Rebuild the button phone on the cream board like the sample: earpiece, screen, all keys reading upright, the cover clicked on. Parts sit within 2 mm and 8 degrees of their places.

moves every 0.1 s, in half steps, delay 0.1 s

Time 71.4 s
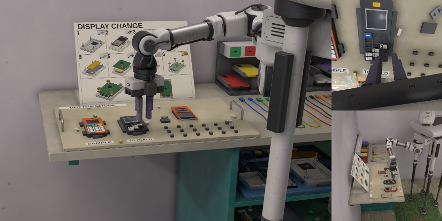C519 R490642648500600501580500561021e576569671

R513500546500392500500
R512504542500398500500
R511506539500408500500
R509506529500432500500
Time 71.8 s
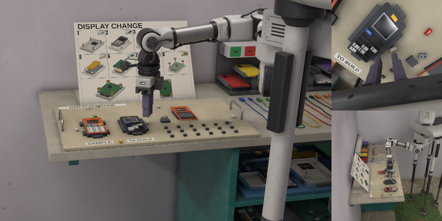C519 R492642657501600501518499598021e581573672

R504506519500456500500
R502504508500478500500
hold
hold
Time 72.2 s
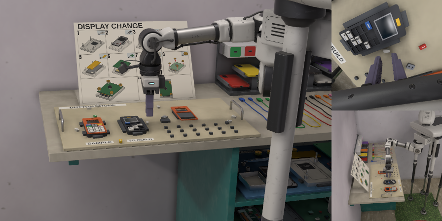C519 R493643660501600500490500599021e583575672

R498502500500500510500
R498504500500500518500
R498508500498502529500
R496510499495502540500
